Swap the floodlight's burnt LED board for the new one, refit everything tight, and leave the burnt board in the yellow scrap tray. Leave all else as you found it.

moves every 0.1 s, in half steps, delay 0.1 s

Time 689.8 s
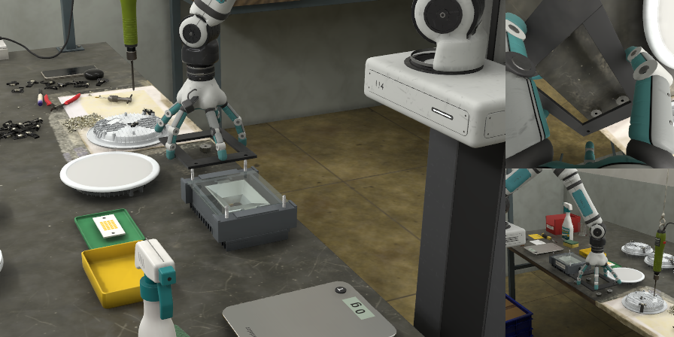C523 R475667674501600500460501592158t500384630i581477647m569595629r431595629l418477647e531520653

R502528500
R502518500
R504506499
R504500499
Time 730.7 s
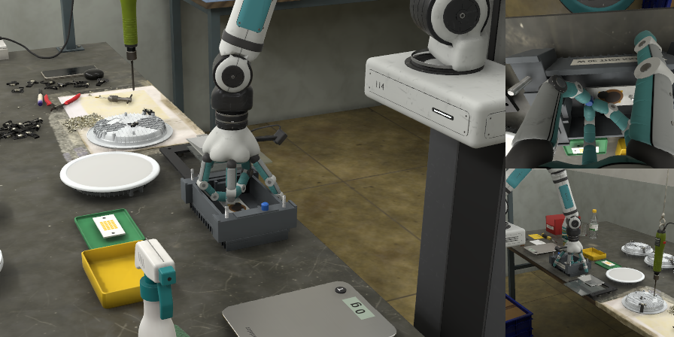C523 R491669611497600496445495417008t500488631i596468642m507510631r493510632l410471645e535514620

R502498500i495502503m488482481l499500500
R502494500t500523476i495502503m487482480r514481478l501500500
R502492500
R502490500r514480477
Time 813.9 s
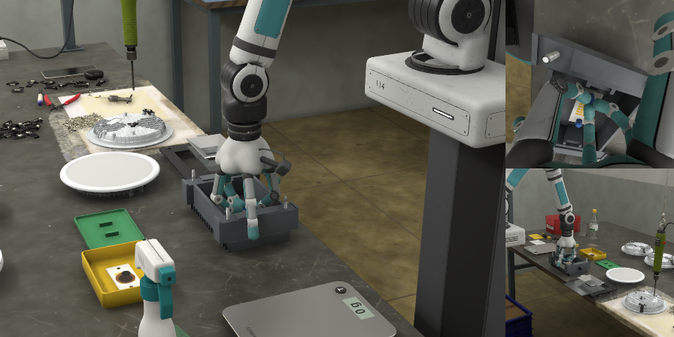C523 R499668595500600500402500519007t500489632i612464629m508510632r493508632l386462627e539513610

R498502500
R496500499
R496500501
R494498501
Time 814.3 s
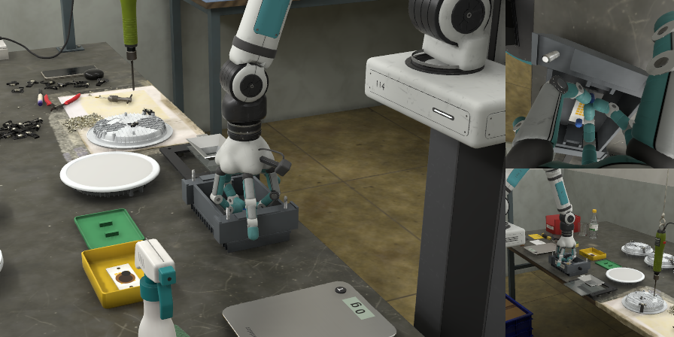C523 R499667595500600500402500518007t500489632i612464629m508510632r493508632l386462627e539513610

R496498501
R499500502
R500502502
hold
R500504502
R499504502
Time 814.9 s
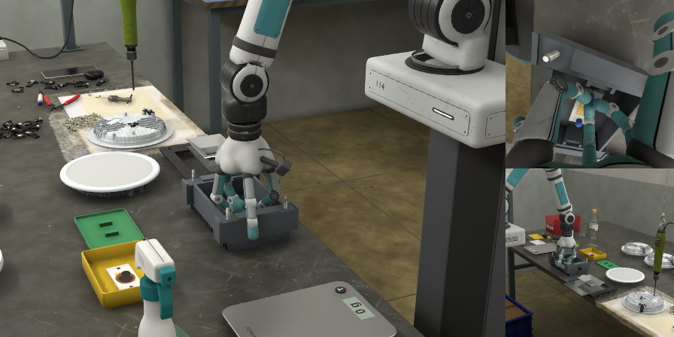C523 R499668595500600500402500519007t500489632i612464629m508510632r493508632l386462627e539513610

R497500505
hold
R497500505
R498498507
R501498504
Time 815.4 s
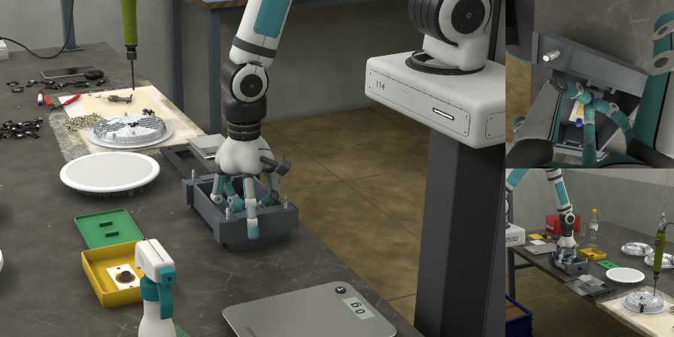C523 R499667595500600500402500518007t500489632i612464629m508510632r493508632l386462627e539513610

R500500502
R502502501
R500504502
hold
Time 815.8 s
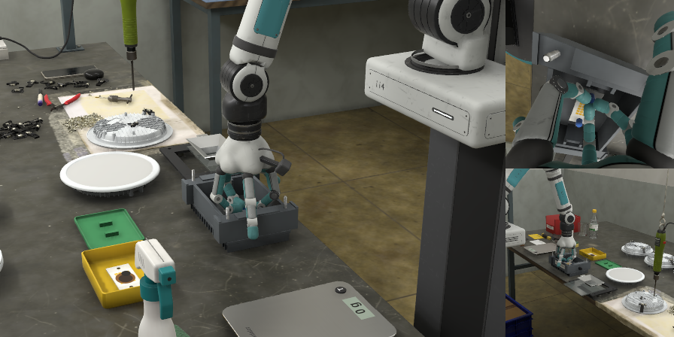C523 R499668595500600500402500519007t500489632i612464629m508510632r493508632l386462627e539513610

R503504503
R503502505
hold
R505500503
R507498504
R507498504
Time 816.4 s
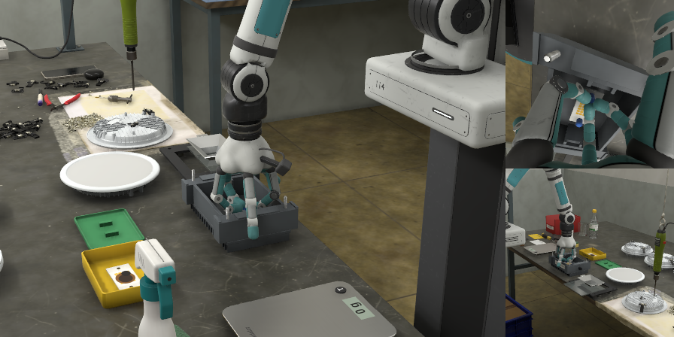C523 R499667595500600500402500518007t500489632i612464629m508510632r493508632l386462627e539512610

R507500502
R504504501
R502506501
hold
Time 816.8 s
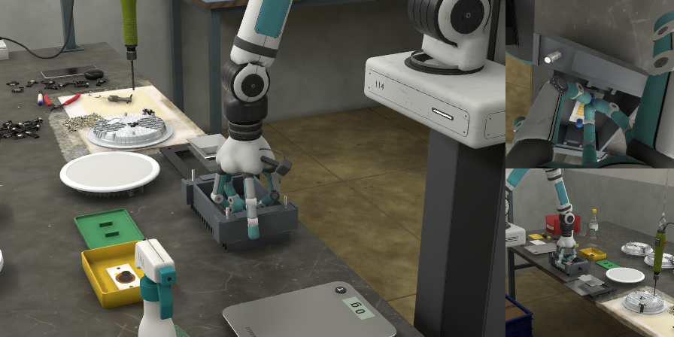C523 R499668595500600500402500519007t500490632i612464629m508511632r493509632l386462627e539512610

R502508501
R502506501
R505504503
R508502500
hold
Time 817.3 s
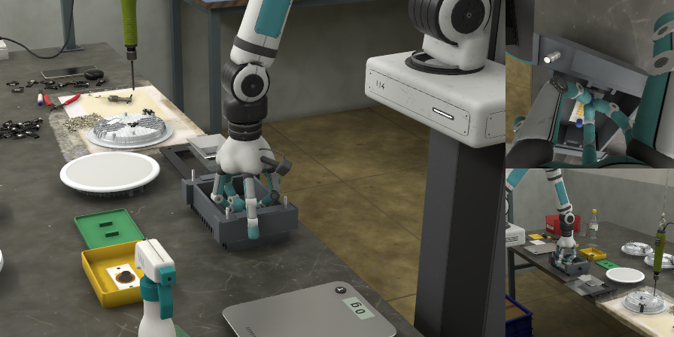C523 R499668595500600500402500519007t500490632i612464629m508511632r493508632l386462627e539513610

R508500498
R506498501
R505500503
R503502503
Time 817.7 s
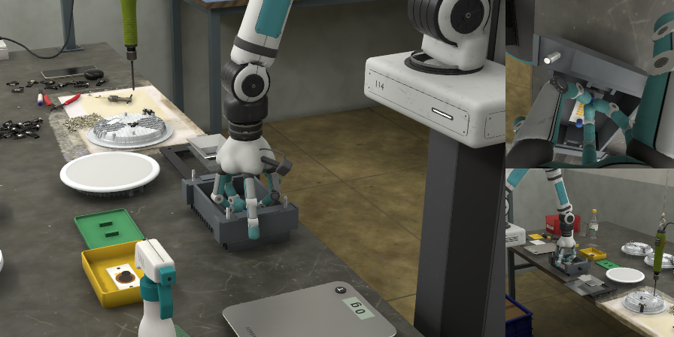C523 R499667595500600500402500519007t500490632i612464629m508511632r493509632l386462627e539512610

R502504501
R502506501
hold
R503504497
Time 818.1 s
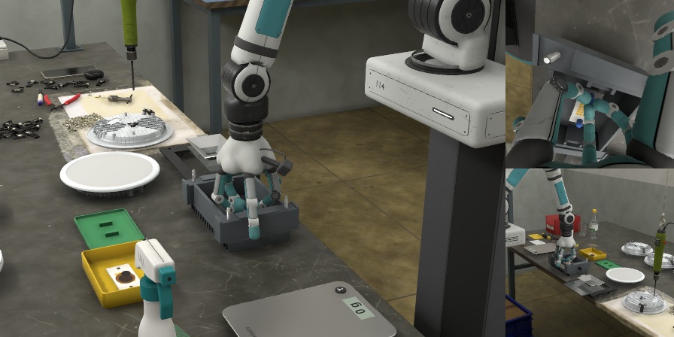C523 R499668595500600500402500519007t500490632i612464629m508511632r493509632l386462627e539512610

R503502495
hold
R501498496
R501498498
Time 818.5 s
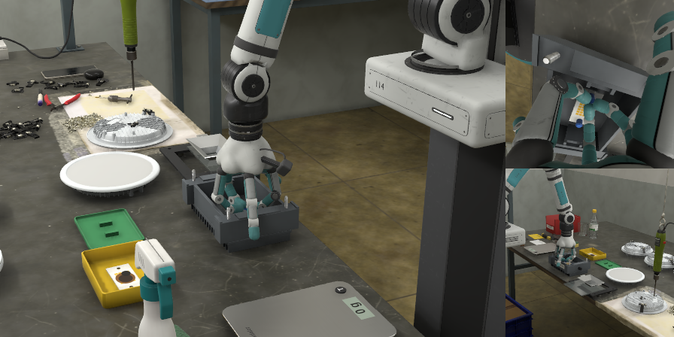C523 R499668595500600500402500519007t500490632i612464629m508511632r493509632l386462627e539513610

R500502500
R500502502
R500504502
hold
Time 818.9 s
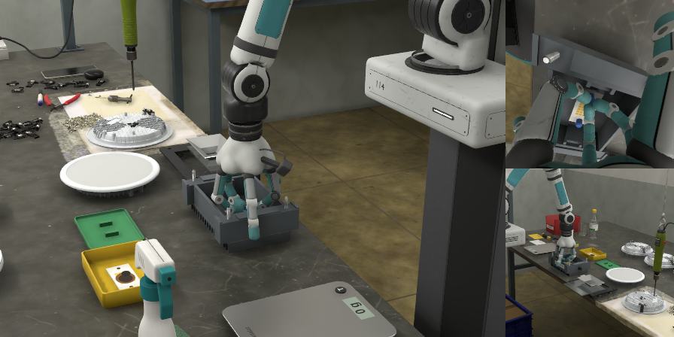C523 R499668594500600500402500518007t500490632i612464629m508511632r493509632l386462627e539513610

R500504500
R498502499
R495502497
R495500497
R494498499
R496498501
R499500502
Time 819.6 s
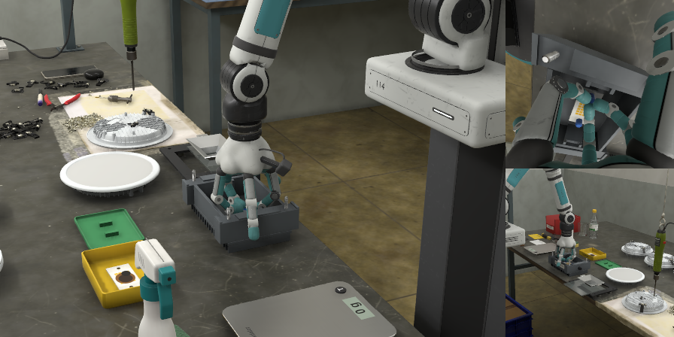C523 R499667594501600500402500519007t500490632i612464629m508511632r493508632l386462627e539513610

R499502502
R498504500
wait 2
R494500501
R496500501
